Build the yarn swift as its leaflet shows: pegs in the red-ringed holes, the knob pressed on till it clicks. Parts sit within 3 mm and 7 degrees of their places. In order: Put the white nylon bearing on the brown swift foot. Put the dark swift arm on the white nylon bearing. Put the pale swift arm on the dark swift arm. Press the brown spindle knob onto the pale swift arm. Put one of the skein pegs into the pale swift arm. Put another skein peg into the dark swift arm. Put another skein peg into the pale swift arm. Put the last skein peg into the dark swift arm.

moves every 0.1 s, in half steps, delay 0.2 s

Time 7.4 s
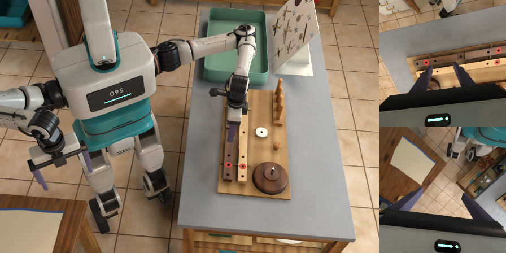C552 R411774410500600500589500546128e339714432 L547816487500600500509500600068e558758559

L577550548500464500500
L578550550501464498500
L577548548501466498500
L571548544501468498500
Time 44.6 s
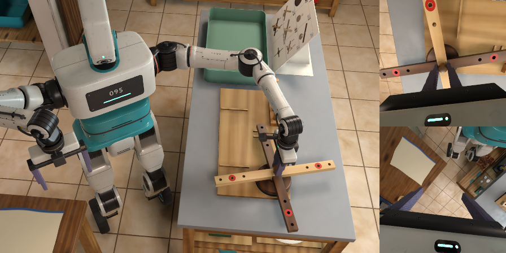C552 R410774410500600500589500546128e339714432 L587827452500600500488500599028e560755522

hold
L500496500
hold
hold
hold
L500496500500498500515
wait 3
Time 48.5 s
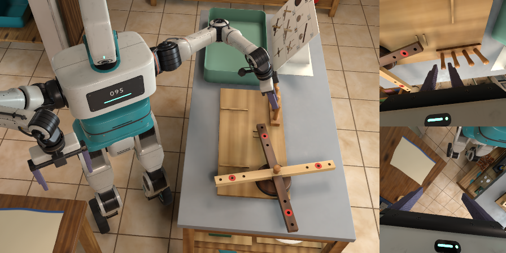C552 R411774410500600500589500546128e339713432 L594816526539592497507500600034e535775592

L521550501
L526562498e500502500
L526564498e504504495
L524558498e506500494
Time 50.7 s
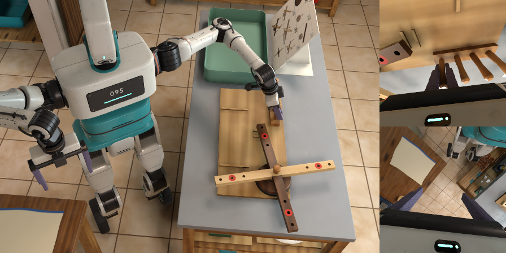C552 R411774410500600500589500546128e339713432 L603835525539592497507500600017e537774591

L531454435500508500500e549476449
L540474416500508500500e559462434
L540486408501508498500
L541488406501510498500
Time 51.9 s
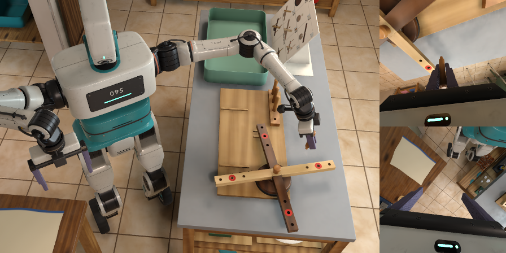C552 R411774410500600500589500546128e339713432 L626819473537592491525500597017e560754546

L530500438499506497500
L521506459
L511506481498502499500
L503502497500502500500
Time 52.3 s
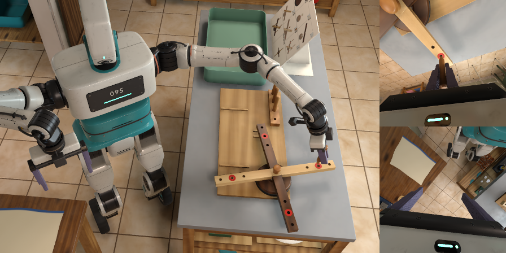C552 R411774410500600500589500546128e339713432 L632819457537592489530500595017e560753524

hold
hold
L500500500
hold
hold
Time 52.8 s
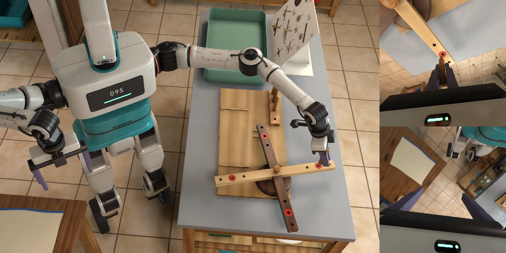C552 R411774410500600500589500546128e339713432 L633819456537592488531500595017e559753521

hold
hold
L500500506
L500500511
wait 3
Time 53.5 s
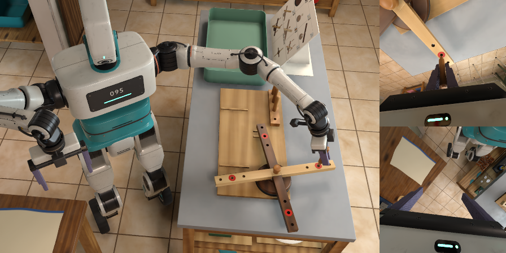C552 R411774410500600500589500546128e339713432 L633819457537592488531500595017e560753522

hold
hold
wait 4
L500506500
L500512500
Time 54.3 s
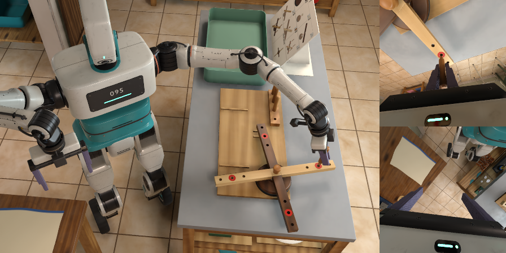C552 R411774410500600500589500546128e339713432 L633819457537592488531500595017e560753522

L500512500
L499512502
L499512502
L500512500
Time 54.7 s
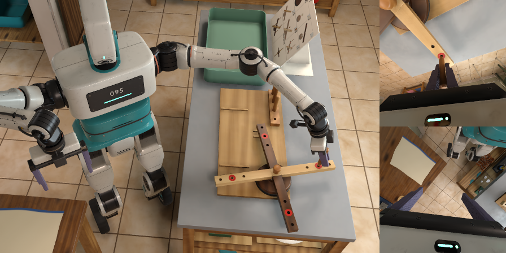C552 R411774410500600500589500546128e339713432 L633822457537592488531500595017e560754522

L500514500
L500516500
L500514500
L500512500
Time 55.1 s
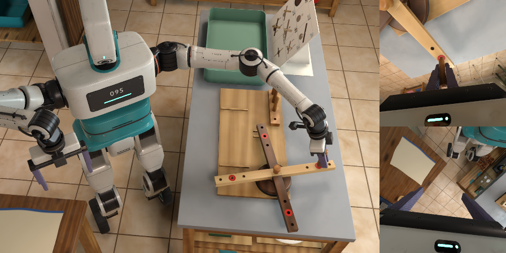C552 R411774410500600500589500546128e339713432 L633825457537592488531500595017e560755522

hold
L500502500
hold
hold
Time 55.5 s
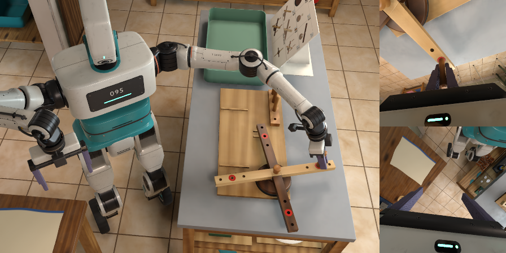C552 R411774410500600500589500546128e339713432 L633827457537592488531500595017e560756522

hold
L500500500500498500516
hold
hold
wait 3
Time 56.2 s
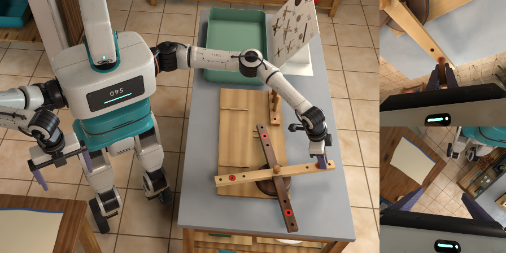C552 R411774410500600500589500546128e339713432 L633827457537592489530500595017e560756522

L500490500
L500472500
L500446500501498498500
L500422500501496498500
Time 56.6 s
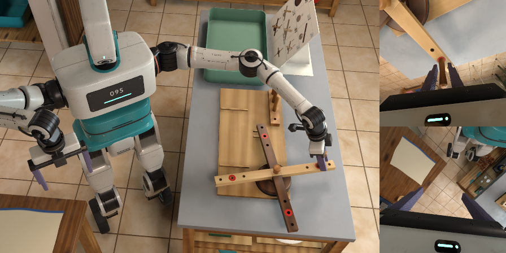C552 R411774410500600500589500546128e339713432 L633826457537592489530500595033e560756522

L500408500500494500500
L500402500500494500500
L491420520500494500500
L475454553500494500500e503474569
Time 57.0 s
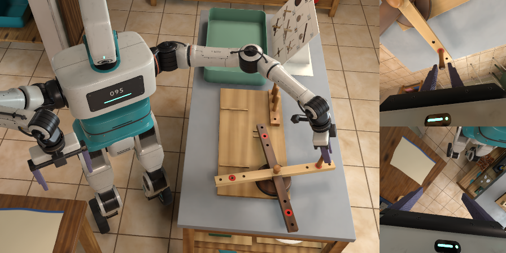C552 R411774410500600500589500546128e339713432 L633810457538592489527500596033e559750522

L464488579501494498500e507496606
L456512589500494500500e505522614
L456520590500494500500e499534608
L456524590500494500500e490540602
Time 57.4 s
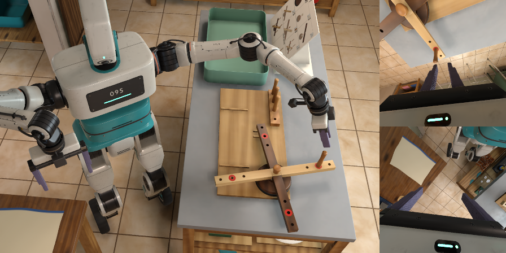C552 R411774410500600500589500546128e339713432 L629799467540591491523499597033e560746535

L454522590500494500500
L453524592499494502500
L456522590501494503500
L456522590502494501500
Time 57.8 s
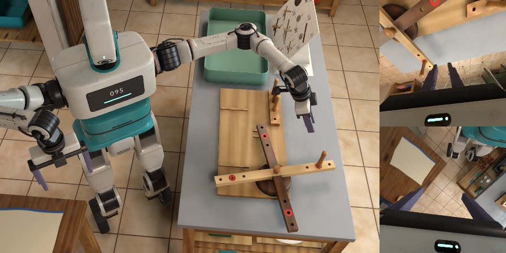C552 R411774410500600500589500546128e339713432 L619803487541591492519500598033e558755558

L456522590500494500500
L455522592500492500500e451566568
L455522592502492501500e447566560
L456522590502494501500e440562555
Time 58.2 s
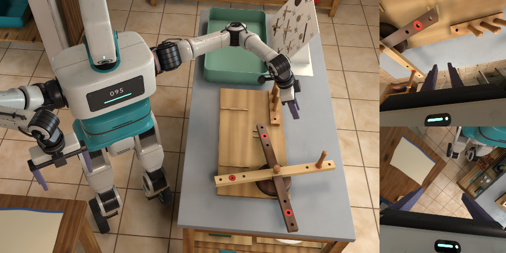C552 R411774410500600500589500546128e339713432 L609807507542591494515500599033e550768576

L456522590502494501500
L457522587499494502500e430530556
L464522572502494501500
L477522547502496501500
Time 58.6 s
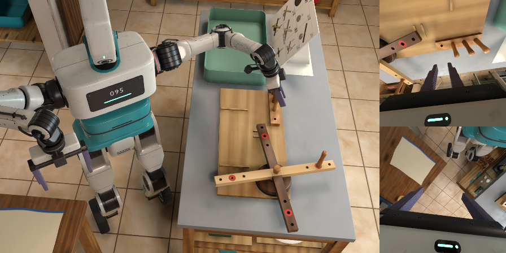C552 R411773410500600500589500546128e339713432 L599812527543590496510500600033e536781589

L489518526
L496510511
hold
hold
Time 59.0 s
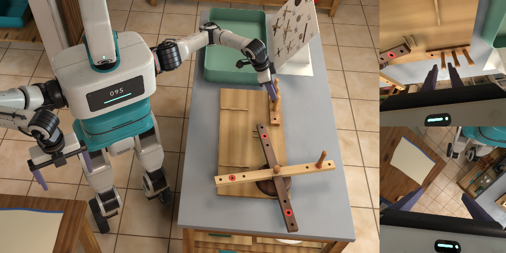C552 R411774410500600500589500546128e339713432 L594816538542591497507500600033e526785597

hold
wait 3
L507514498
L513530498
L522550499e498506499
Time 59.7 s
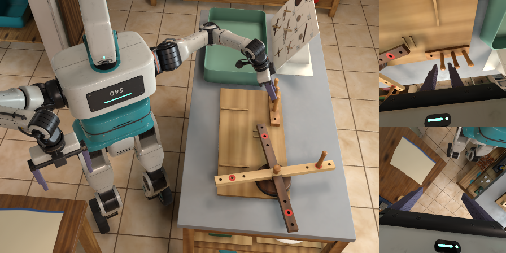C552 R411774410500600500589500546128e339713432 L594817539542591497507500600033e525785597

L528562499e499510497
L530562498e501506496
L527556497e503502497
L520542498e503502497
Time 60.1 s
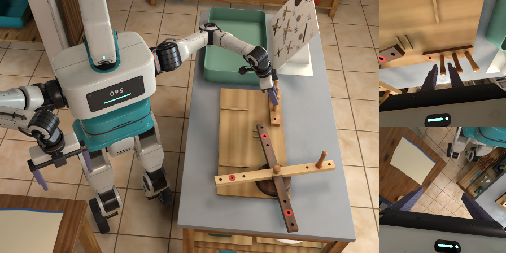C552 R411774410500600500589500546128e339714432 L598827538542591497507500600033e525785597

L513528500
L507516498
L504512499
hold
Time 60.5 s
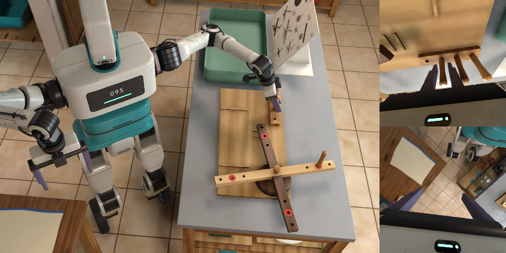C552 R411774410500600500589500546128e339713432 L603837538542591497507500600033e526786596

hold
hold
L500500500500500500467
hold
hold
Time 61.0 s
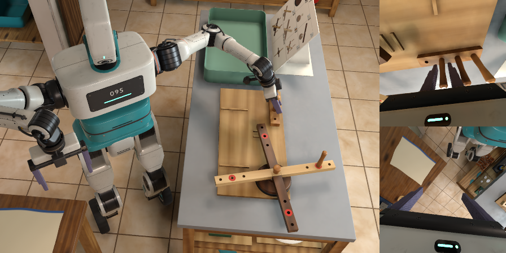C552 R411774410500600500589500546128e339713432 L604838538542591497507500600033e526786596

hold
hold
hold
hold
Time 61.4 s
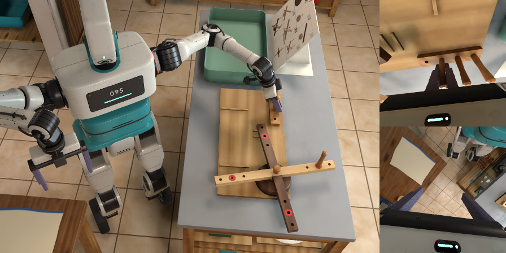C552 R411774410500600500589500546128e339713432 L604838538542591497507500600017e526786596

hold
L500478500
L499458496e508496496
L498448470500504500500e524492485
L500446441500510500500e540482476
L498458415500514500500e555470464
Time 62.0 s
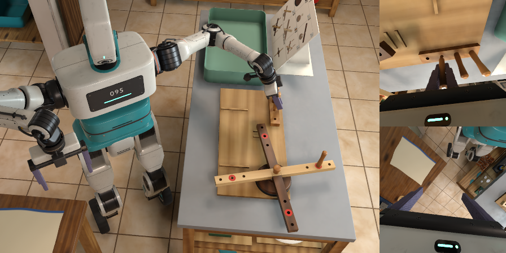C552 R411774410500600500589500546128e339713432 L603832537542591497507500600017e527785596

L497474399500514500500e559466457
L497486393500514500500e563458448
L495492392500514500500e560450443
L495494392498514499500e555446439
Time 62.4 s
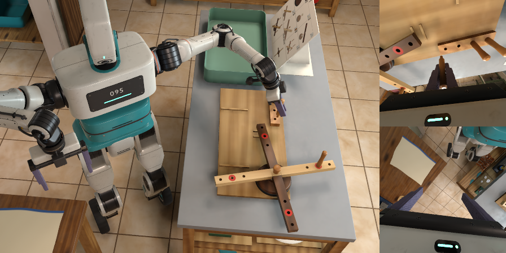C552 R411774410500600500589500546128e339713432 L603824517542591493517499599016e538779588

L495492392498514499500e548448434
L495492392497514501500
L497490393497514501500
L495496392500514500500
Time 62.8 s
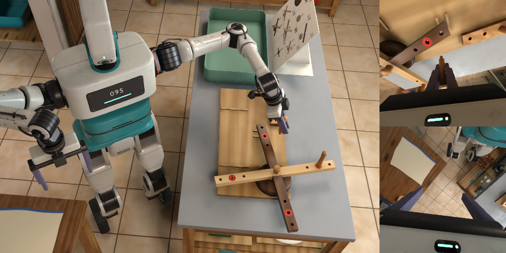C552 R411773410500600500589500546128e339714432 L602823493541591489527499596016e551767574

L496494391498514499500
L496492391498514499500
L495492392498516499500
L495494392498516499500
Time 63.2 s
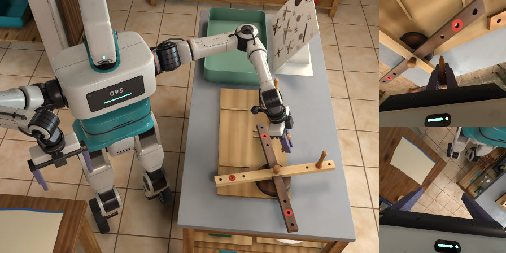C552 R411774410500600500589500546128e339713432 L601821469539591485537500593016e559754555

L495492392498514499500
L495492392500514500500
L495492392500514500500
L496492391498514499500
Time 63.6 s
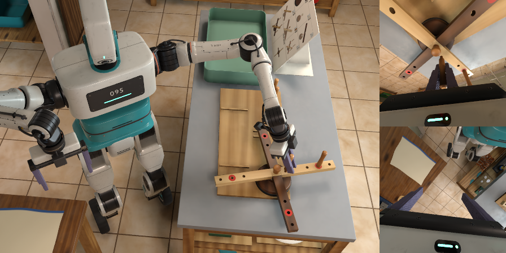C552 R411774410500600500589500546128e339713432 L600820445537591481547499588016e560748534

L497492393498514499500
L498496397498514499500
L498498404498512499500
L498502425498510499500
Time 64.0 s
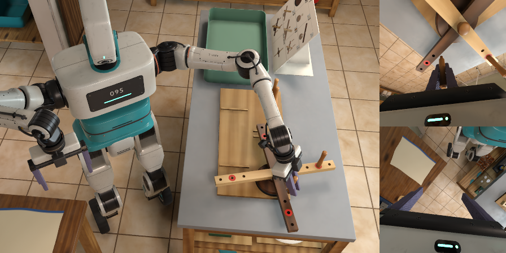C552 R411774410500600500589500546128e339713432 L598818421534591477556500583016e556747511

L500506451499506497500
L502504477499504497500
hold
hold
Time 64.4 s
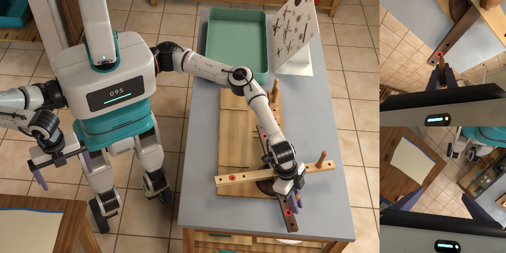C552 R411774410500600500589500546128e339713432 L598819407533591475561500579016e549751495

hold
hold
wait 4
L496500499
L492500499
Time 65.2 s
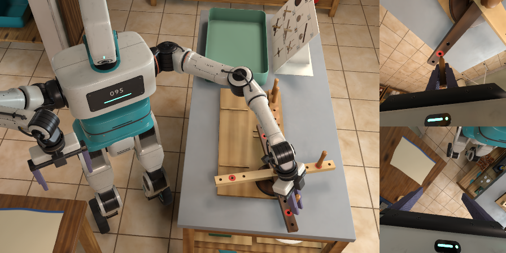C552 R411774410500600500589500546128e339713432 L598819407533591474561500579016e548752494

L494500500
L498500499
hold
hold
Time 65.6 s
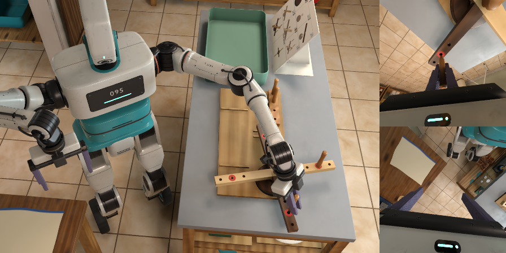C552 R411774410500600500589500546128e339713432 L597819407534591474561500579016e549751495

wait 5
L500506500
L500512500
L500512500
L500512500
L500512500
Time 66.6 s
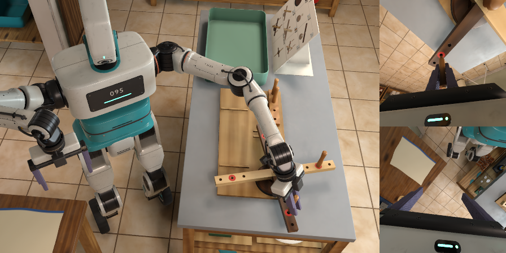C552 R411774410500600500589500546128e339713432 L597820407533591474561500579016e549752494

L500512500
L500514500
L500516500
L500514500
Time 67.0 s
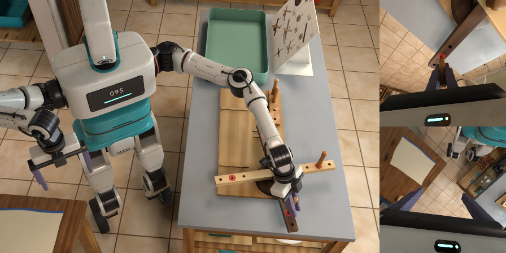C552 R411774410500600500589500546128e339713432 L597823407533591474561500579016e549753494

L500512500
hold
L500504500
hold
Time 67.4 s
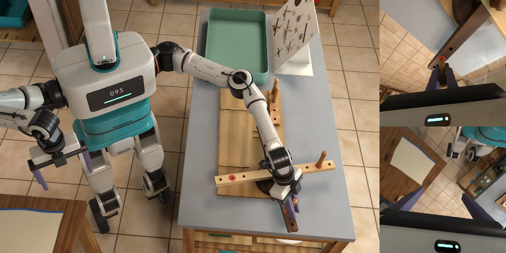C552 R411774410500600500589500546128e339713432 L597826406533591474561500579016e549755494

hold
hold
L485500499
L469500498
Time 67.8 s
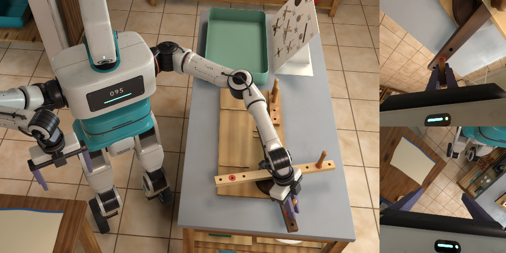C552 R411774410500600500589500546128e339713432 L597827406533591474561500579016e549755494

L460500499
L461500501
L477500500
hold
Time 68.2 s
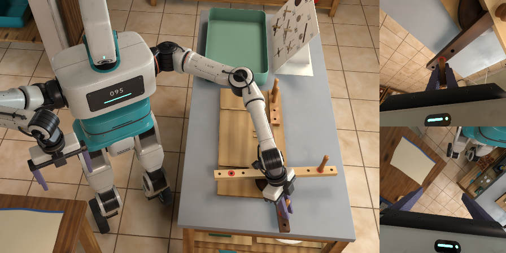C552 R411774410500600500589500546128e339713432 L590827406534590474561500579017e549753495

L500500500499500502500
hold
L500500500500500500517
hold
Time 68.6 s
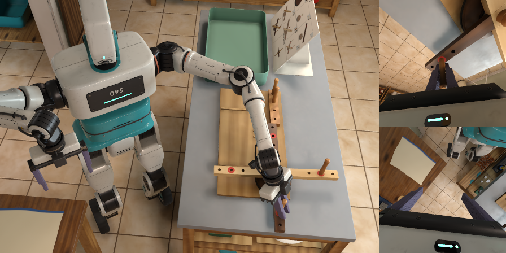C552 R411774410500600500589500546128e339713432 L588827406533591474561500579017e550753496

hold
hold
L500496500
L500478500
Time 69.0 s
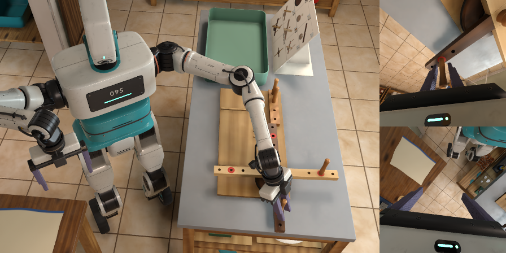C552 R411774410500600500589500546128e339713432 L588827406533591474561500579034e550753496

L498456499
L500430500
L500410500
L501398503
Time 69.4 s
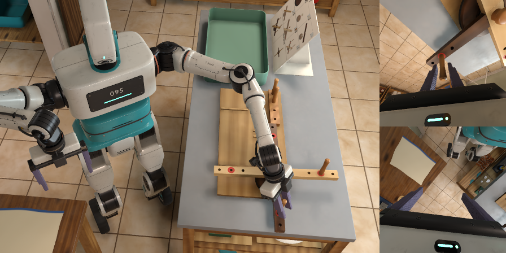C552 R411774410500600500589500546128e339713432 L588820406533591474561500579034e550750497

L500402511
L503438546501494503500e510462539
L507478583504490508500
L511502603503488510500
